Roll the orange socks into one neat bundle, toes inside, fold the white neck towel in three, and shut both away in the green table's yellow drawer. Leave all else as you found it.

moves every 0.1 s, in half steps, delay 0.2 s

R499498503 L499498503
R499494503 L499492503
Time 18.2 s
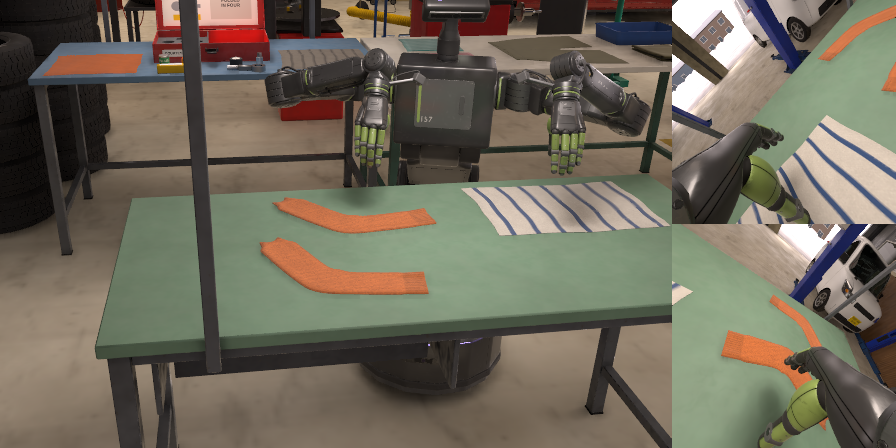C526 R527655670500600501485501401096t515488623i521606624m504606625r487607622l472604602e465630727 L630649648500600500515500599096t515512623i521394624m504394625r487393622l472396602e691639705

R499480503e500482500 L499480503e500482500
R499462503e500466500 L498464501e500466500
R500450500e502456499 L498450501e499456498
R500456500e501460497 L499454503e498462497
R499458503e500460500 L499456503e499462498
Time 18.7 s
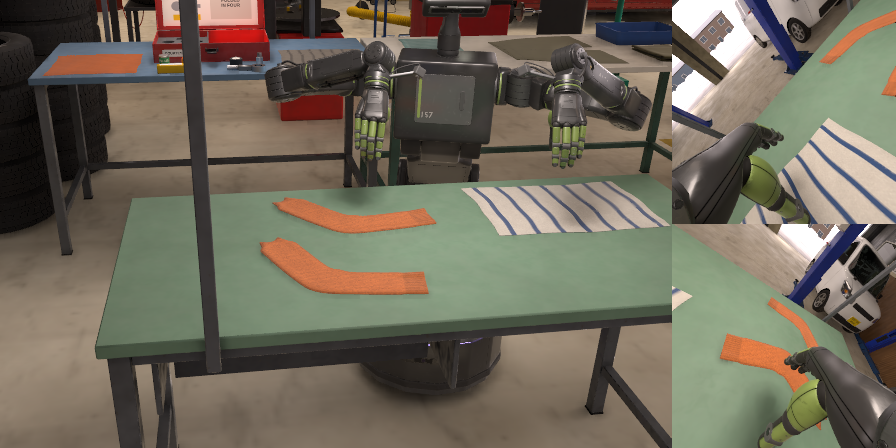C526 R527650670500600501485501401096t515488623i521606624m504606625r487607622l472604602e465626727 L630644648499600500515500599096t515512623i521394624m504394625r487393622l472396602e690635705

R499460503e500462500 L501460502e500462500
R499460503e500464500 L501460502e500462500
R499464503e500466500 L499464503e500466500
R499468503e500468500 L499468503e500468500
R498478501e498472501 L499476503e504472502
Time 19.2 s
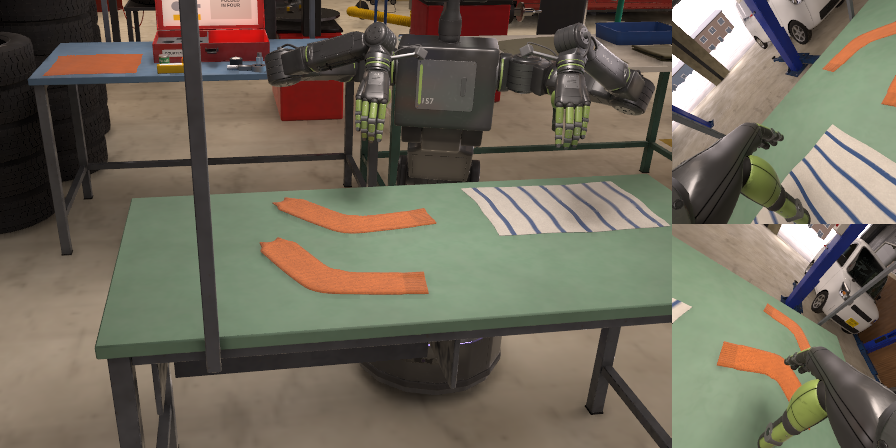C526 R527638670500600501485501401096t515488623i521606624m504606625r487607622l472604602e466615727 L630632648500600500515500599096t515512623i521394624m504394625r487393622l472396602e690624704

hold
R499498503
hold
hold
hold
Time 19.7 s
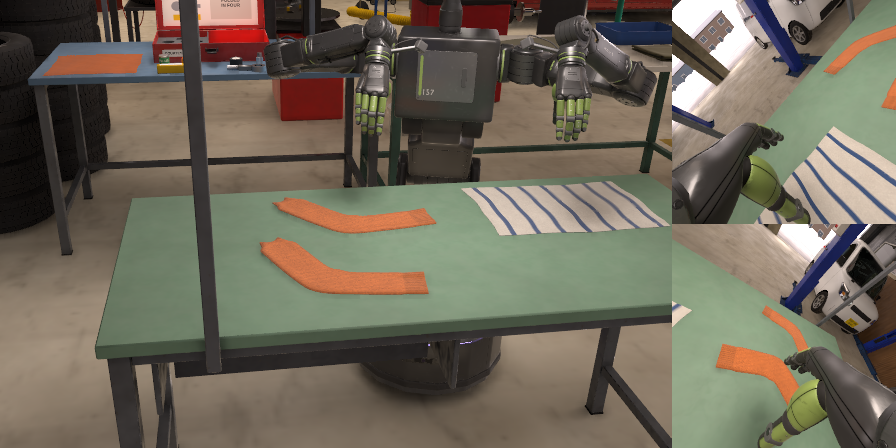C526 R527635670500600501485501401096t515488623i521606624m504606625r487607622l472604602e465610727 L630629648500600500515500599096t515512623i521394624m504394625r487393622l472396602e691619705

B501498501
L498498501 B503493503
B506485506
B509476509
B513468512
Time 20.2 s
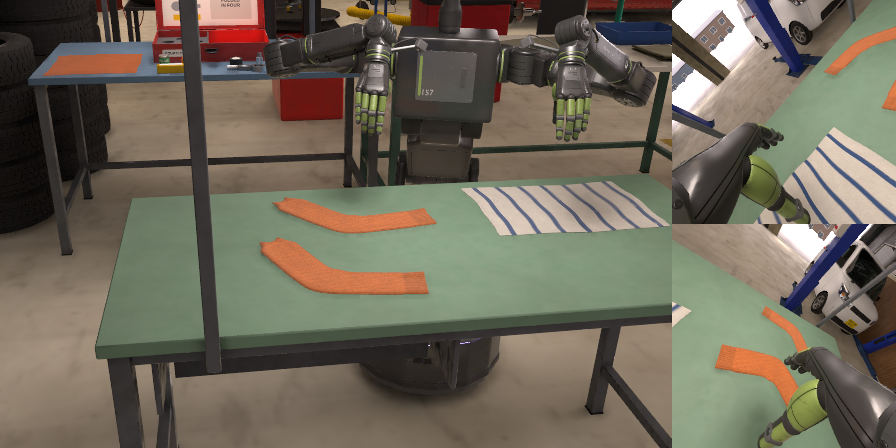C526 R527635669500600501486501401096t515488623i521606624m504606625r487607622l472604602e464610726 L629629648499600500514500599096t515512623i521394624m504394625r487393622l472396602e689619705

B516460515
B519454517
B521448519
B523444521
B524440523
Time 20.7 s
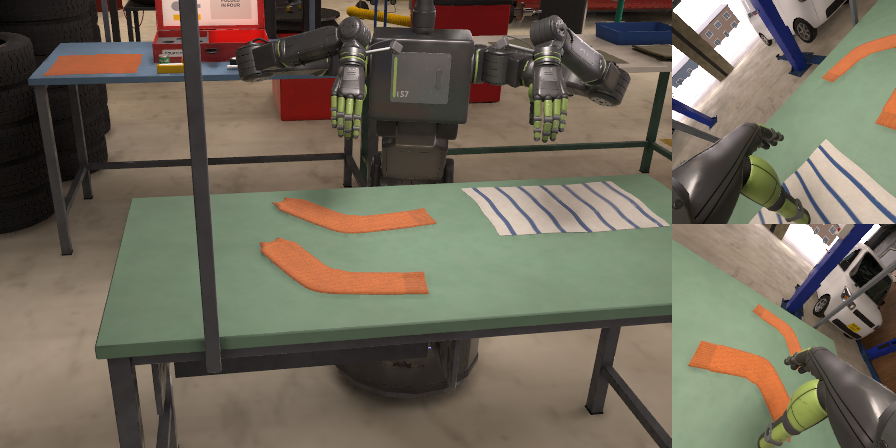C526 R510635661500600501491501400096t515488623i521606624m504606625r487607622l472604602e447610717 L614629645500600500509500600096t515512623i521394624m504394625r487393622l472396602e673619705

B526437525
B526436525
B526436525
B526436524
B526438524
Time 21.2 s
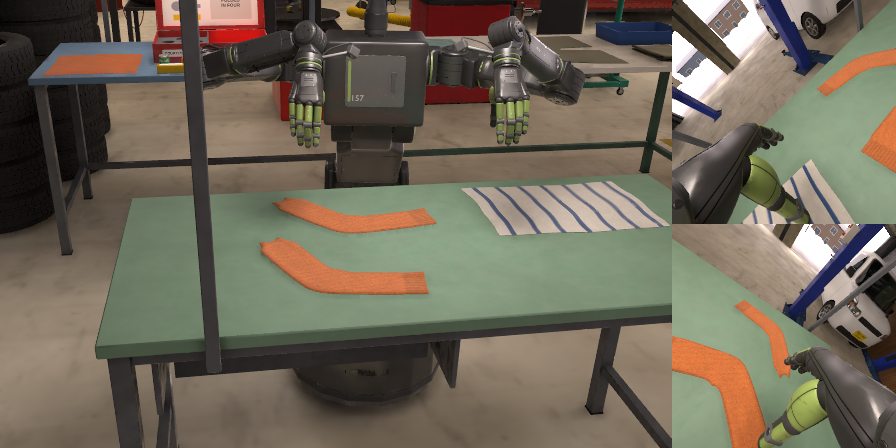C526 R486635646500600501500501400096t515488623i521606624m504606625r487607622l472604602e420610696 L591629639500600500500500600096t515512623i521394624m504394625r487393622l472396602e646619705

B524441523
B522446521
B520451519
B518456516
B515463514
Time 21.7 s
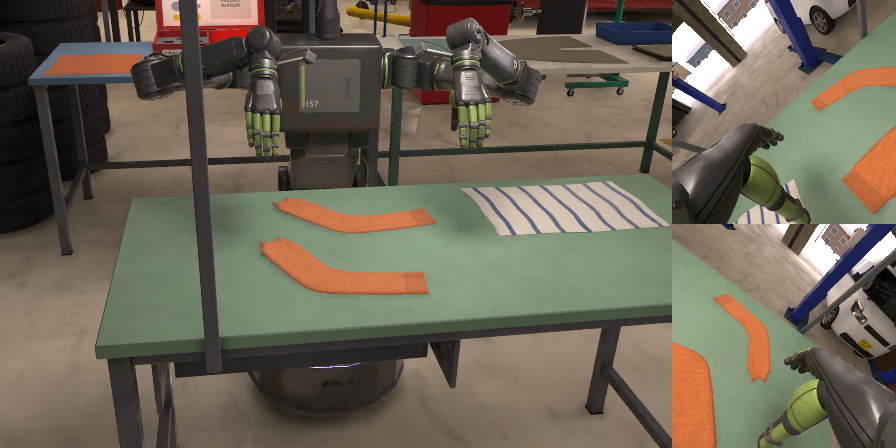C526 R464635629500600501508501400096t515488623i521606624m504606625r487607622l472604602e393610673 L569629632500600500491500600096t515512623i521394624m504394625r487393622l472396602e618619702

B512471511
B508479508
B505487505
hold
hold
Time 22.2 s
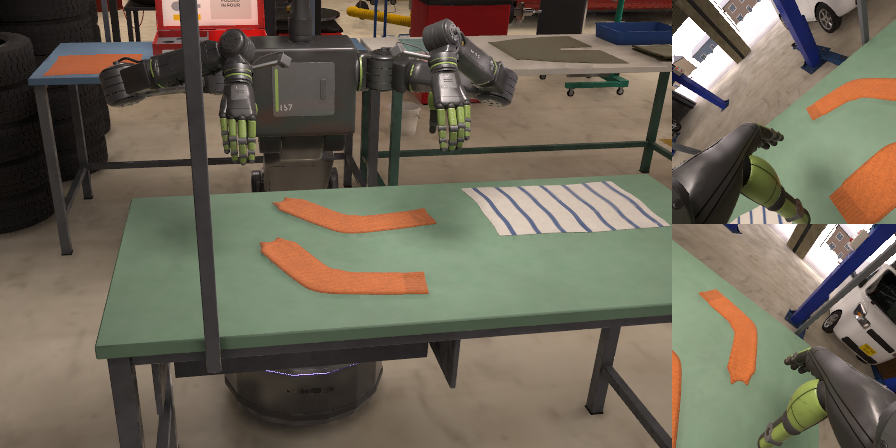C526 R453635620500600501513501401096t515488623i521606624m504606625r487607622l472604602e379610659 L558629627500600500487500599096t515512623i521394624m504394625r487393622l472396602e602619699

B500500500
hold
R499502503502500496500
R506506506505498492500
R516508511508498490500
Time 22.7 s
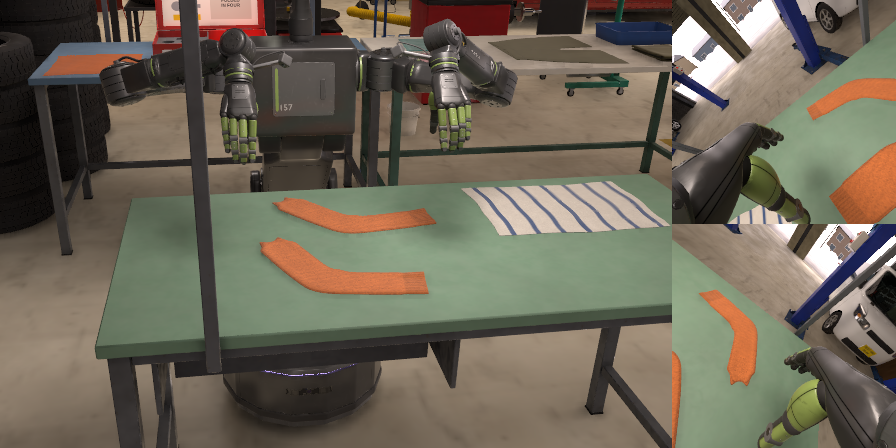C526 R454635620500600501513501401096t515488623i521606624m504606625r487607622l472604602e378610658 L558629627499600500487500599096t515512623i521394624m504394625r487393622l472396602e601619699

R524510516512498485500e502504499
R529514520516496481500e495504503
R534514524520496476500e497508502
R540514530523498472500e500510500
R547512534527500467500e500512500
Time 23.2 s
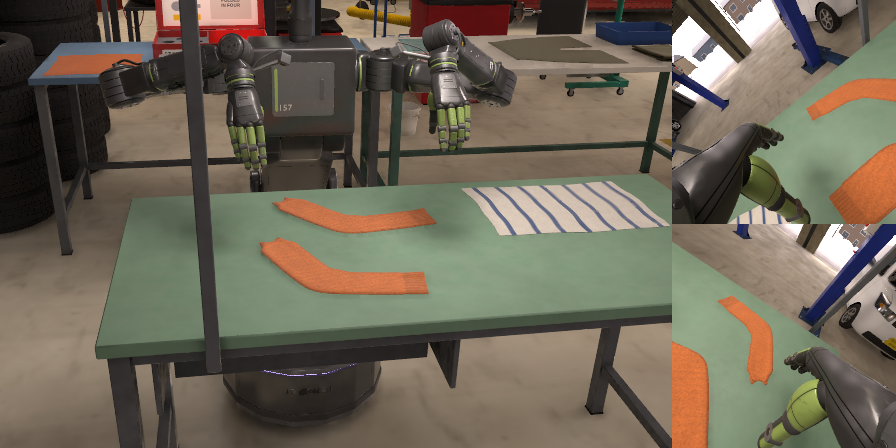C526 R460638624513598513516510402096t515488623i521606624m504606625r487607622l472604602e378611658 L558629627500600500487500599096t515512623i521394624m504394625r487393622l472396602e601619698

R550508539533500463500e498514501
R554502542537502458500e497518502
R555492543543506455500e497520502
R555484543548508452500e497524502
R555470539553512448500e493522504
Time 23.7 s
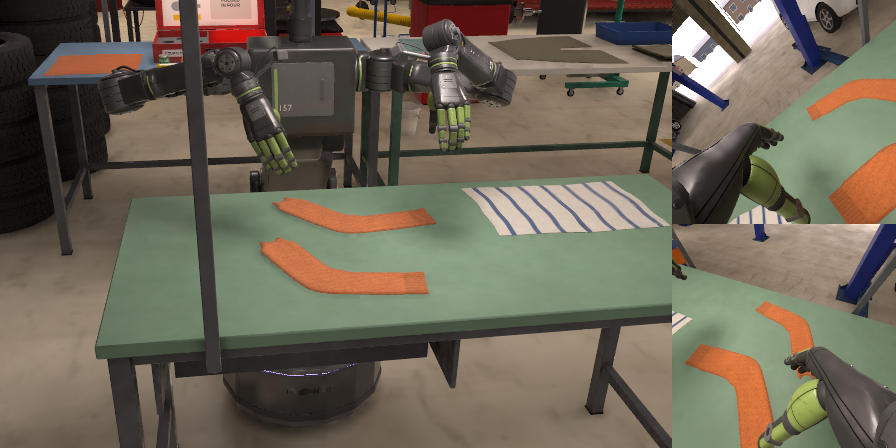C526 R475640635544581540523533408096t515488623i521606624m504606625r487607622l472604602e377615658 L558629627500600500487500599096t515512623i521394624m504394625r487393622l472396602e601619698

R552458531559516447500e492524505
R548448520565522446500e496526505
R540438504571526444500e494526506 Le500500496
R528432485577530443500e489522509
R516434462582534442500e489526509
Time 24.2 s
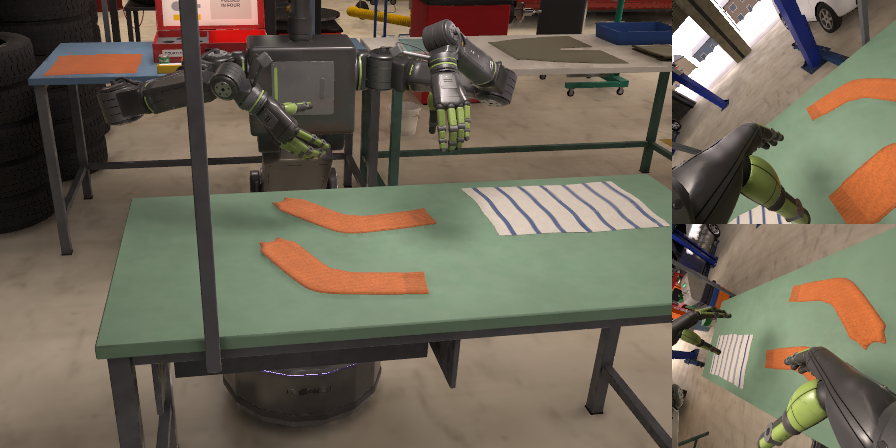C526 R490630643575529559533562428096t515488623i521606624m504606625r487607622l472604602e376621659 L558629627500600500487500599096t515512623i521394624m504394625r487393622l472396602e601618699

R501432438587538443500e492528510
R489450417593542445500e492530510
R476470397596544445500e496532509
R464500386599546450500e500534507
R456528379603548453500e499524506
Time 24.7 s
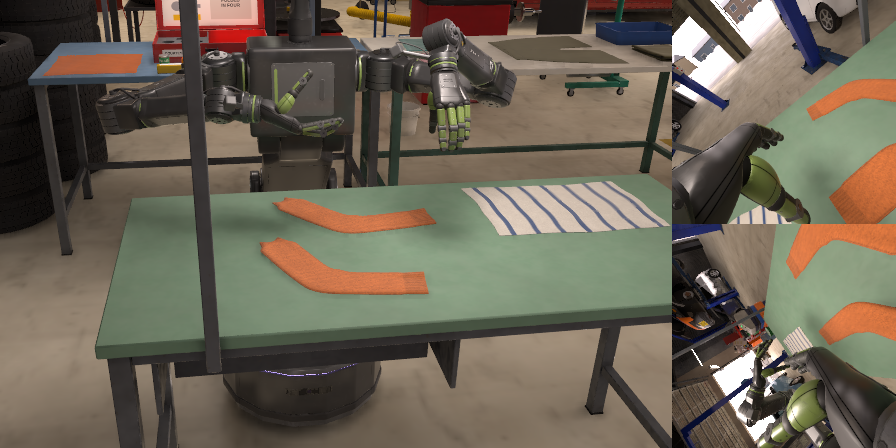C526 R493609625582444511557579477096t515488623i521606624m504606625r487607622l472604602e373628661 L558629627500600500487500599096t515512623i521394624m504394625r487393622l472396602e601619698

R452566384605550456500e504524502
R450602392607552460500
R447630411607554464500
R444650433606554470500
R449640456597550475500e515516493
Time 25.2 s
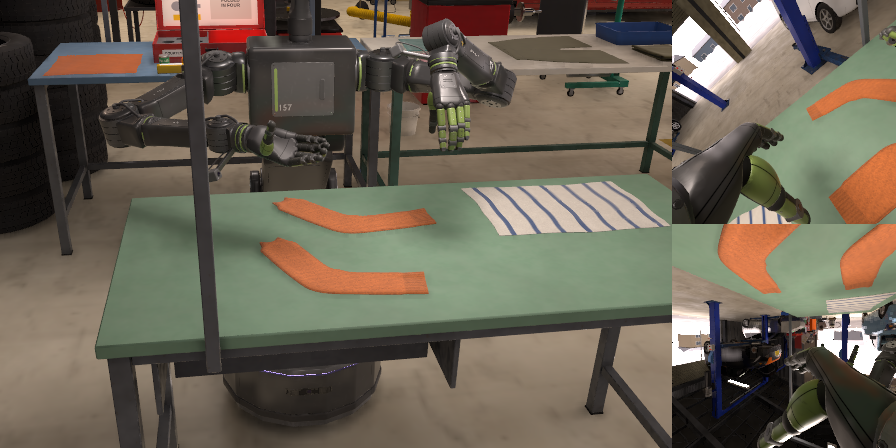C526 R480626591540453422584553512096t515488623i521606624m504606625r487607622l472604602e374636662 L558629627500600500487500599096t515512623i521394624m504394625r487393622l472396602e601619698

R465608474582540480500e520510487
R486560485565528483500e522494482
R503520489552516484500e525488480
R515492491543508483500e528486478
R521482496541504482500e524478478
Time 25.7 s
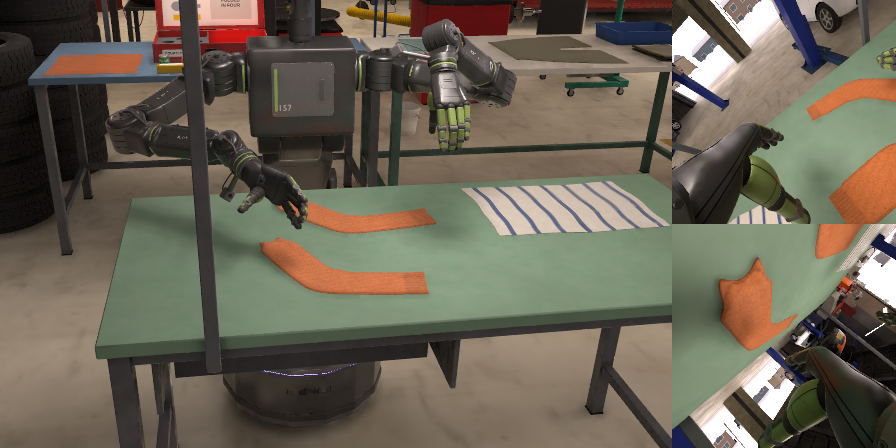C526 R469656580504517402596528509096t515488623i521606624m504606625r487607622l472604602e378639660 L558629627500600500487500599096t515512623i521394624m504394625r487393622l472396602e601619698

R524478504539502483500e525480480
R525476510540500485500e526484481
R528472515542496484500
R534468524541492482500
R535462530538490481500
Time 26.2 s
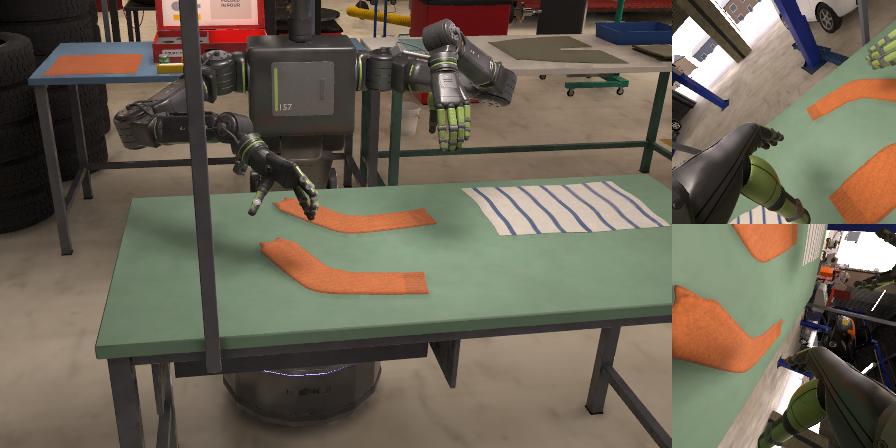C526 R476654581506556417599508513096t515488623i521606624m504606625r487607622l472604602e385634655 L558629627500600500487500599096t515512623i521394624m504394625r487393622l472396602e601619698

R536458534536488482500
R536452539533484482500e522480486
R535448542533482482500e520476487
R528452546534482486500
R514462550537482491500
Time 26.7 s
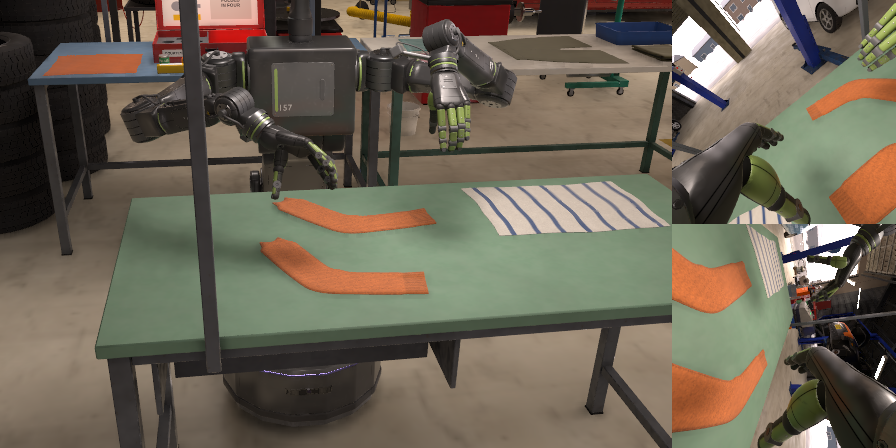C526 R486644590526578443596485523096t515488623i521606624m504606625r487607622l472604602e391628651 L558629627500600500487500599096t515512623i521394624m504394625r487393622l472396602e601619698

R492484547537482503500
R469512538535488514500
R457528529529492520500e503508501
R451534523524496523500e503514501
R451534519522498524500e503512501
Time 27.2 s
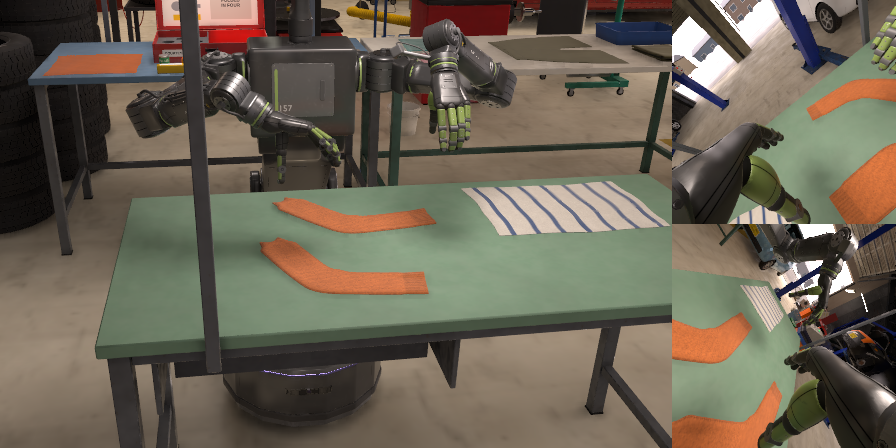C526 R486641602530592475593478530096t515488623i521606624m504606625r487607622l472604602e395625649 L558629627499600500487500599096t515512623i521394624m504394625r487393622l472396602e601619698

R452532518519498523500e502504499
R456526516515498521500e500504500
R462520514513500518500e500504500
R465516512512500516500e502502499
R471512511510500513500e503502498
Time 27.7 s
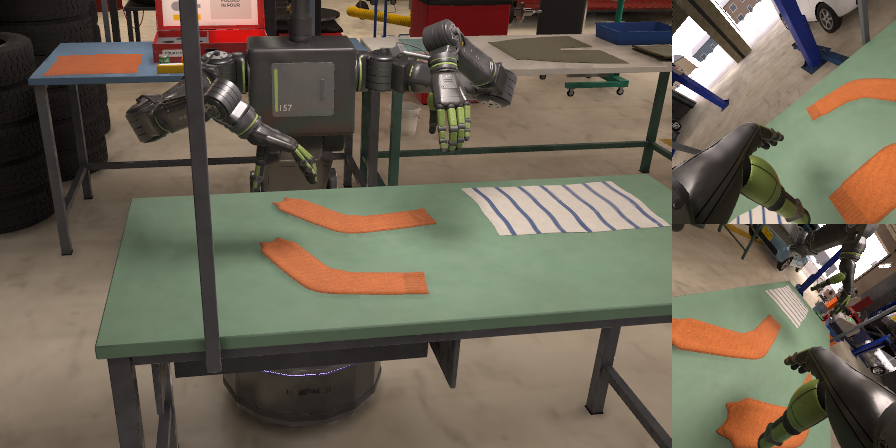C526 R473650608510599492595492529096t515488623i521606624m504606625r487607622l472604602e395628649 L558629627500600500487500599096t515512623i521394624m504394625r487393622l472396602e601619698

R477510509506500510500e500502500
R484506508505500508500e503500498
R489502505e503500498
Re503500498
hold
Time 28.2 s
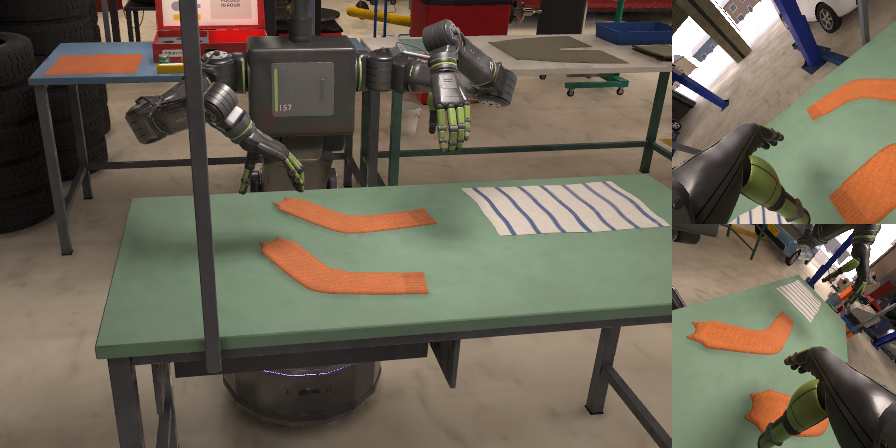C526 R466653610500600500596500529096t515488623i521606624m504606625r487607622l472604602e394628649 L558629627500600500487500599096t515512623i521394624m504394625r487393622l472396602e601619698

R499500503
hold
Rt500503501i500497501m500496500r500497500l500498501 L498498501t500497501i500503501m500504500r500504500l500502501
R501500497t500512501i500488501m500488500r500488500l500491505 L495504492t500489501i500512501m500512500r500512500l500509505
R503504493m500488500r500488500 L488512477500502500500t500488501m500512500r500512500l500508504
R505508490t500513500i500488500m500488500r500489500 L481524458t500487500i500512500m500512500r500512500l500507503
R508512486t500511500i500490500m500488500r500488500l501489503 L475534445500502500500t500489500i500510500m500512500r500512500l501511503
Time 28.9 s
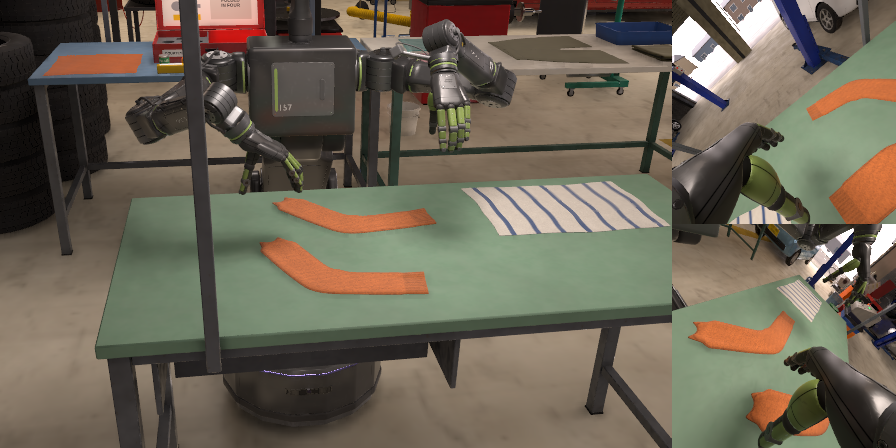C526 R466653610500600500596500529095t515492624i521601626m504602625r488603622l472602604e394629649 L558629626499600500487500599095t515509624i521399626m504398625r488398622l472398604e600619698

R509514485t500513500i500488500m500488500r500488500l501489502 L471538438500504500500t500488500i500512500m500512500r500512500l500513502
R509514485t500514500i500489500m500488500r500488500l500488501 L473538437t500486500i500511500m500512500r500512500l500512501
R509512485t500512500i500489500m500489500r500489500l500491499 L473536437497504499500t500488500i500511500m500511500r500511500
R510512482t500506500i500497500m500498500r500494500l499496499 L471536438497504499500t500494500i500503500m500502500r500505500
R510512482t500499500i500498500m500498500r500498500l500498500 L472536440t500501500i500502500m500502500r500502500l500500499
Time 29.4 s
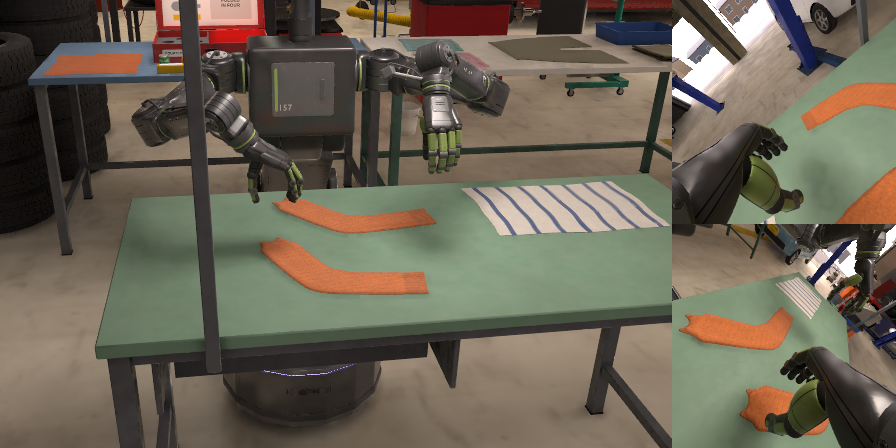C526 R468657606500600500596500529055t515512624i521582626m504582625r488583622l473583610e398629648 L552639611500600501489499599056t515489624i521418626m504418625r488417622l473419610e594623688

R509512485t500503499i500496499m500498499r500498500l500498500 L473536437500504500500t500498500i500503500m500502500r500502500l500502500
R509512485t501517497i500489498m500493499 L473538437t501484497i500511498m500507499
R509512485t500503500i500498500m500499500 L473538437498504501500t500498500i500502500m500501500e455508462
R508512483t501513498i500493500m500496500 L474538439t500501500i500499500m500501500e455506465
R511512484t499492501i500504501m500501500 L474534439497504499500e449506463
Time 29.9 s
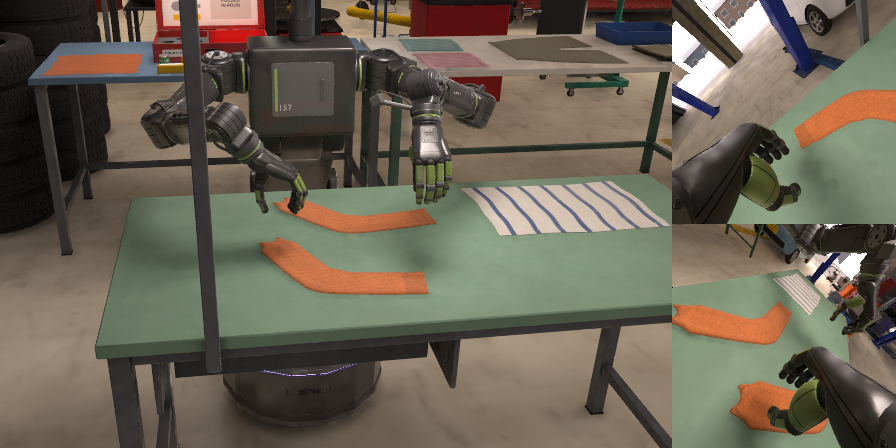C526 R471661601500600500596500529038t515521624i521573625m504575625r488576622l473578609e404630646 L545649593500600501493499600039t515480624i521426625m504425625r488424622l473423609e583627677

R511512484 L473536437e442508463
R510514482m500501500 L473536437497504499500e436506462
R508512483 L473536437e429502462
R509512485 L473536437500502500500e418494463
R509508488 L476530449500502500500
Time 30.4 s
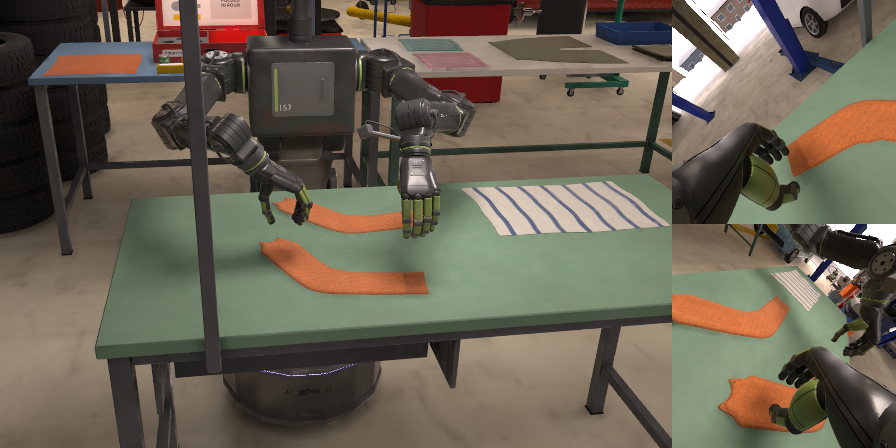C526 R474665595500600500596500529038t515521624i521574625m504574625r488575622l473577609e411629645 L539660575500600500496500600040t515480624i521426625m504426625r488425622l473423610e569628668

R506506491 L482522464498502501500
R503502498 L490510480
hold
R499498503
hold
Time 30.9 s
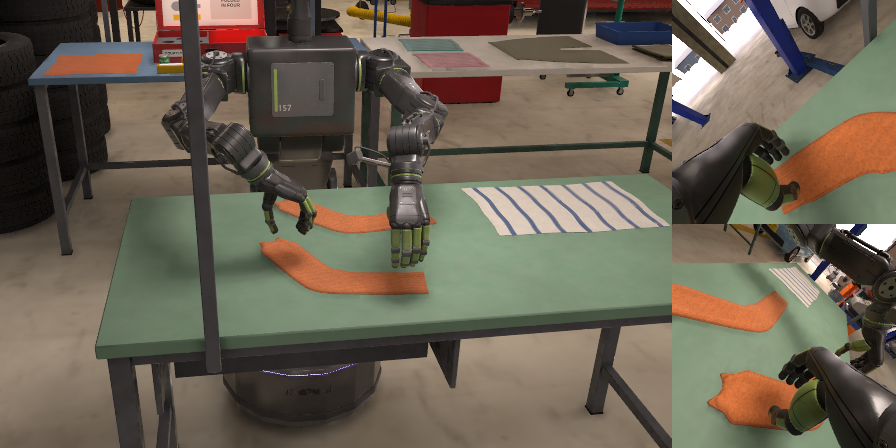C526 R476668592500600500596500529040t515520624i521574625m504574625r488575622l473577609e416629644 L533668563500600501498499600040t515480624i521426625m504426625r488425622l473423610e552627661

hold
hold
L499496503
R500494504 L499494506
hold
hold
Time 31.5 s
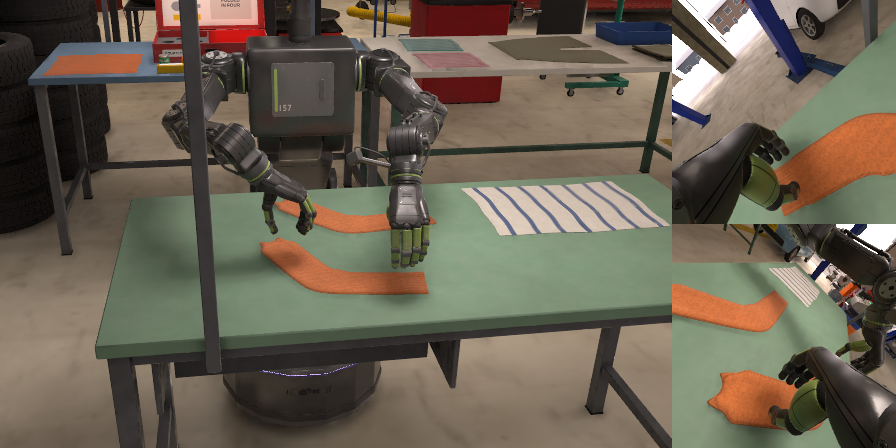C526 R476668592500600500596500529040t515520624i521574625m504574625r488575622l473577609e416629644 L533668563500600500498500600040t515480624i521426625m504426625r488425622l473423610e552627661

hold
R499512506 L499512503499502498500
R500528507500502500500 L498528504
R500546507500504500500 L498546504500504500500
R498554508500504500500 L497554502500504500500
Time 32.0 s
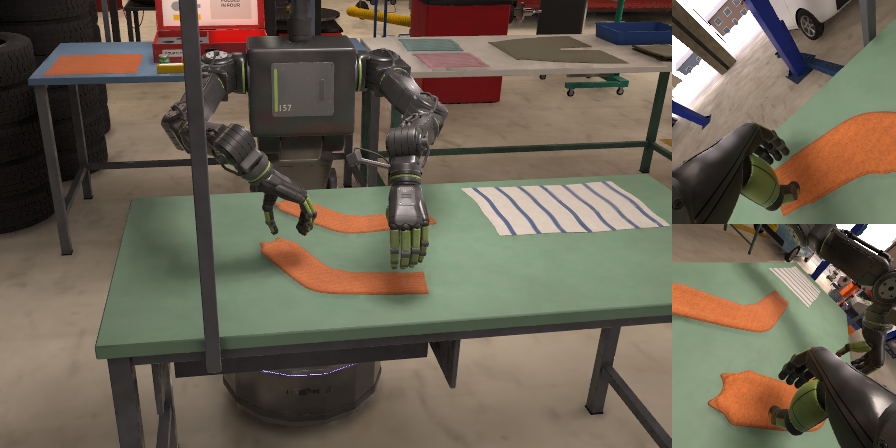C526 R476670592500600500596500529040t515520624i521574625m504574625r488575622l473577609e416630645 L533670563501600500499500600040t515480624i521426625m504426625r488425622l473423610e552627661

R500544507 L497546502
R500530504500502500500 L498530504
R500518504 L498518504
R499512503 L499512503
L500512504
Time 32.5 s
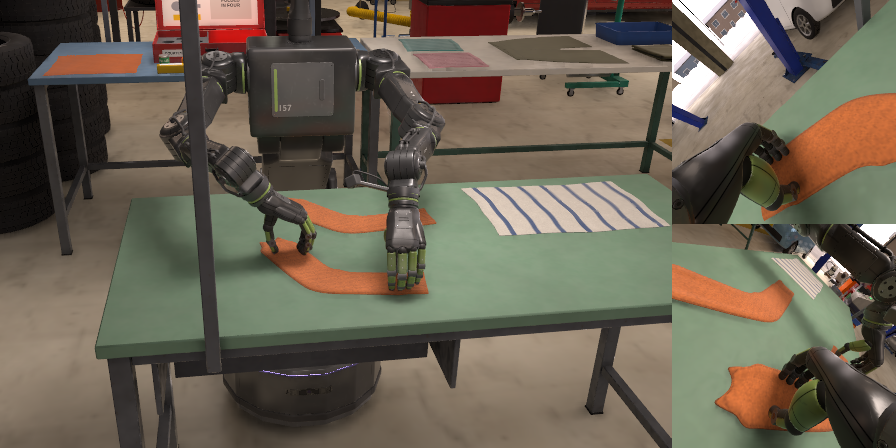C526 R476681593500600500596500526040t515520624i521574625m504574625r488575622l473577609e414637646 L533681563501600500501500600040t515481624i521426625m504426625r488425622l473423610e551633661

R500502500
L500512504
Rm500500501 Lm500499501
Rt501499501
hold
Ri500501500
Rm500501500 Lt500500501m500498501
Li501499501
Rt500505500i500495500m500495500r500495500l500494500 Lt500495500i500504500m500504500r500505500l500503500
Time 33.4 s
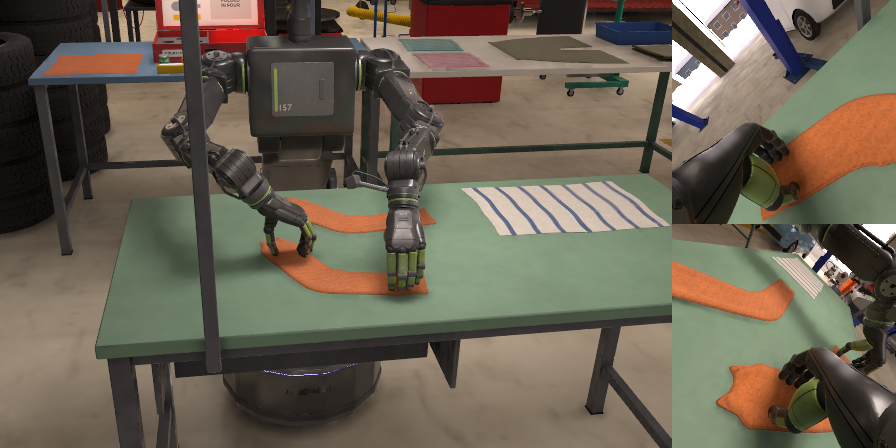C526 R476682593500600500596500526040t515520625i521574625m504574625r488575622l473577609e415637646 L533681563501600499501501600040t515481624i521426625m504426625r488425622l473423610e551634661

R499502503t500506500 L500510504t500494500i500505500m500505500
R499504503r500495500l500494500 L500508504i500506500r500505500
Rt500506500i500495500m500495500r500495500l500495500 Lt501495500i500505500m500505500r500505500l500504500
R500504500t500505500i500495500m500495500r500495500l500495500 Lt501495500i500505500m500505500r500505500
Rt500506500i500495500m500495500r500495500l500495500 Lt501495500i500506500m500505500r500505500l500504500
Rt500506500i500495500m500495500r500495500l500495500 Lt500495500i500505500m500505500r500505500l500505500
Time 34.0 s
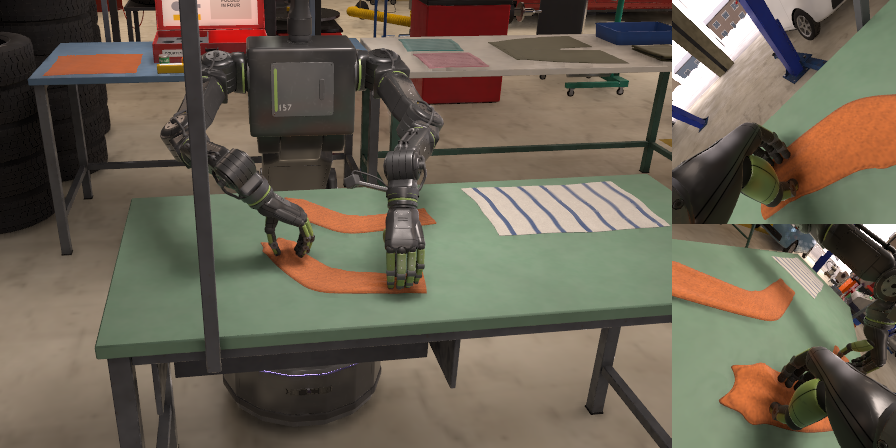C526 R476682593500600500596500526028t515525625i521568625m504568625r488568622l472569609e414637646 L532681563501600499501501600029t515476625i521432625m504432625r488432622l473428610e550634661

R499504503t500506500i500495500m500495500r500495500l500495500 Lt500494500i500505500m500505500r500505500
Rt500506499i500495500m500495500r500495500l500496500 Lt500494500i500505500m500505500r500505500l500505500
Rt500507499i500495500m500495500r500494500l500496500 Lt500494500i500505500m500505500r500505500l500506500
Ri500495500m500495500r500494500l500496500 Lt500494499i500505500m500505500r500505500l500506500
Ri500495500m500495500r500494500l500496500 Lt500493499i500506500m500505500r500505500l500506500
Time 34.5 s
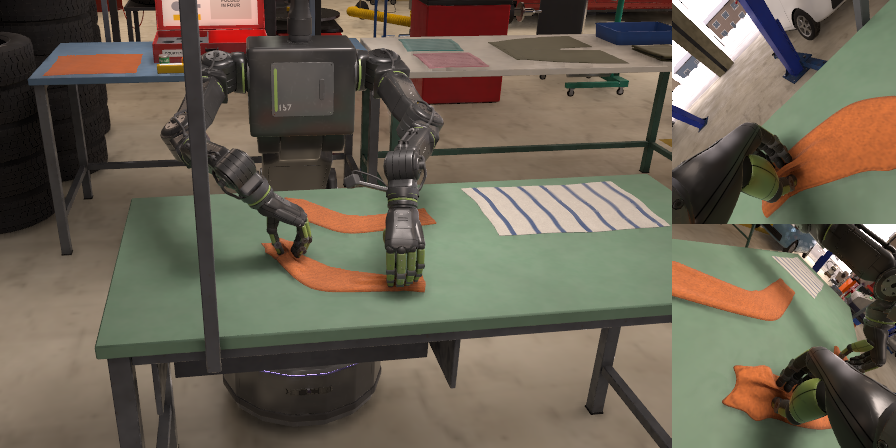C526 R476682593500600500596500526013t515533625i521560625m504560625r488561622l472562609e415637646 L532681563501600499501501600015t515470625i521440626m504440625r488440622l473434610e550634661

Rt500504500i500494500m500495500r500494500l500496500 Lt500493499i500506500m500505500r500505500l500506500
Rt500505500i500494500m500494500r500494500l500495500 Lt500495500i500506500m500505500r500505500l500506500
Ri500493500m500494500r500494500l500495500 Lt500495500i500506499m500505500r500506500l500506499
Rt500507499i500492498m500494499r500494499l500495500 Lt500494500i500507499m500505500r500506500l500506499
Rt500504499m500493499l501495500 Lt500498500i500505499m500506500r500505500l500506500
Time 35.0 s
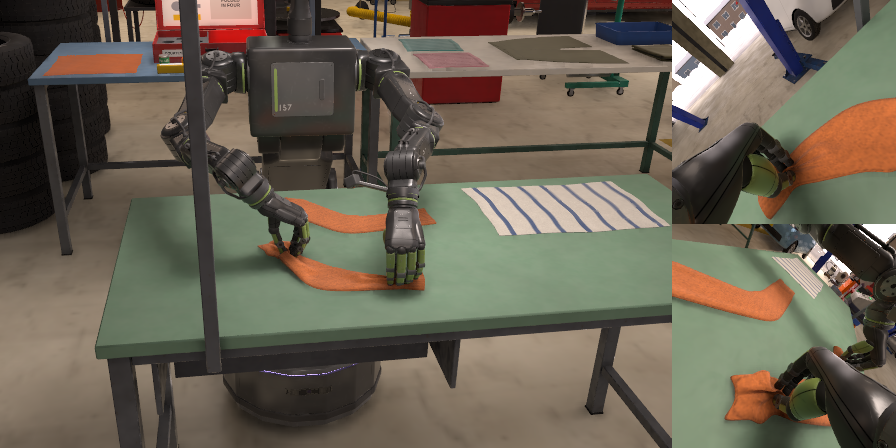C526 R477682593500600500596500526004t515536625i521555626m504555626r488552622l472556609e415637646 L532681563500600499501501600003t515464625i521446626m504446625r488446622l472443610e550634661

Rt501513496i499492497m500496498l501496500 Lt500494499i500504499m500502499
R498502501t503528489i498486494m501492496 L503506505t502478492i499512495m500506496
R498486501t506541479i497480490m501489493 L503492505t504464484i498519492m501509495
R498470501t506543477i498478489 L502474503t505458477i497524488m501512493
R498458504t507542478 L502460503t505459478
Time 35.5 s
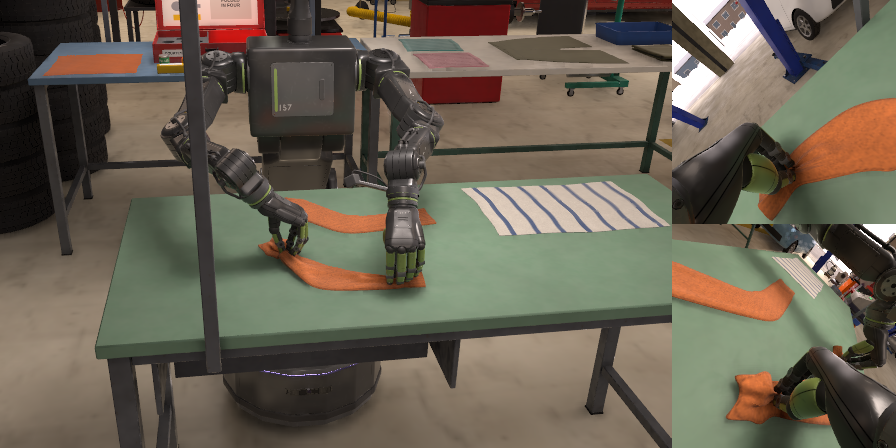C526 R477682593500600500596500526000t513536625i519550625m504551626r487547621l473549609e415637646 L532680563501600500501500600000t515463626i522448626m504449626r488453622l472451610e551633661

R499458506e497474495 L500456504
R499474506e501482494 L500472504m503511494
R499490503 L500490504
Lt506460478
hold
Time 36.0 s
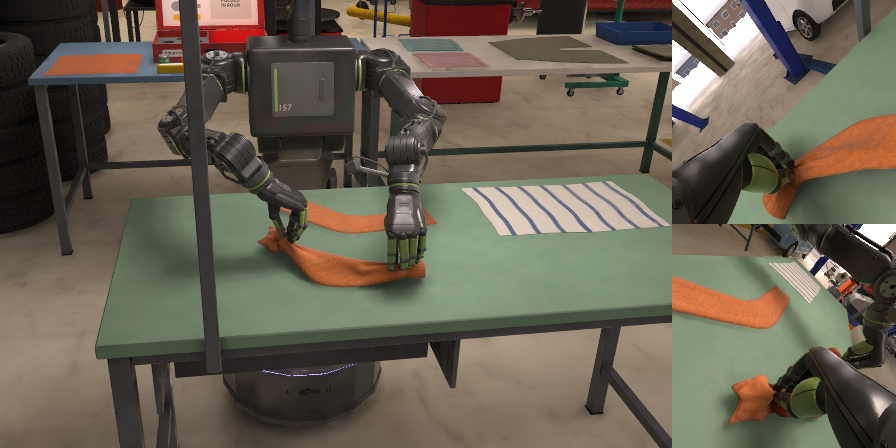C526 R476674593500600500596500526000t514539625i522551626m502550625r488547621l473549609e413633645 L533673563501600500501500600000t514462625i521448626m502450625r488453622l472451610e552630661

hold
hold
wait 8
R500476512 L502478511
R502454522 L504456521
R503428536 L507432538
